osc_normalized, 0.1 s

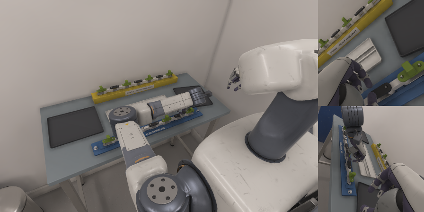R 419 -410 201, 13 22 -97, 48 84 26, 15, tips 15 26 124, 15 67 125, 6 44 74, -10 40 66, -21 39 59. L 498 -152 52, 0 0 -100, -100 1 0, 2, tips 17 -34 106, 19 -58 108, 6 -43 67, -10 -42 58, -22 -41 52. Base. Camera -21 321 712, 62 -41 -67, -49 -87 8

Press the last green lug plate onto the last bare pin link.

[0.000, 0.000, 0.000, 0.000, 0.000, 0.000, 0.70, 0.000, 0.000, 0.000, 0.000, 0.000, 0.000, 0.000, 0.000, 0.000, 0.000, 0.000, 0.000, 0.000, 0.000, 0.000, 0.010, 0.047, 0.052, 0.000, 0.000, 0.000, 0.65, 0.000, 0.000, 0.000, 0.000, 0.000, 0.000, 0.001, 0.004, 0.011, 0.001, 0.000, -0.008, 0.000, 0.000, 0.000, 0.000, 0.000, 0.000]
